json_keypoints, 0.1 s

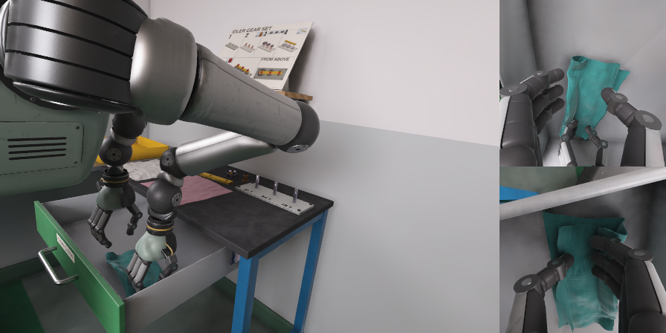R 256 -46 687, -12 2 -99, -98 13 12, 22, tips 0 -21 145, 23 19 147, 0 18 147, -23 19 147. L 248 117 757, 1 1 -100, 100 -1 0, 50, tips 0 34 145, 23 -33 147, 0 -33 146, -23 -33 147. Base. Camera -30 -536 1153, 76 60 -25, 64 -76 11
{"right": {"points": [269.7, -48.4, 806.7, 276.3, -49.1, 685.0, 235.4, -43.6, 689.9], "thumb": [0.0, -21.1, 144.7], "index": [23.0, 18.7, 146.6], "middle": [0.0, 18.2, 146.6], "ring": [-23.0, 18.6, 146.7]}, "left": {"points": [247.8, 115.9, 877.3, 283.4, 117.1, 757.5, 213.5, 117.7, 757.1], "thumb": [0.0, 34.3, 145.0], "index": [23.0, -32.5, 146.9], "middle": [0.0, -33.3, 146.2], "ring": [-23.0, -32.6, 146.8]}, "base": [0.0, 0.0, 0.000]}

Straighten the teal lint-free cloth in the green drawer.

{"right": {"points": [270.9, -48.9, 805.3, 285.2, -50.6, 683.2, 232.9, -43.6, 688.5], "thumb": [0.0, -30.1, 145.6], "index": [23.0, 22.6, 146.6], "middle": [0.0, 22.4, 146.6], "ring": [-23.0, 22.7, 146.7]}, "left": {"points": [247.9, 115.8, 877.3, 283.7, 117.1, 757.5, 213.3, 117.7, 757.2], "thumb": [0.0, 34.7, 144.8], "index": [23.0, -32.9, 146.9], "middle": [0.0, -33.4, 146.1], "ring": [-23.0, -32.7, 146.8]}, "base": [0.3, -0.1, 0.000]}
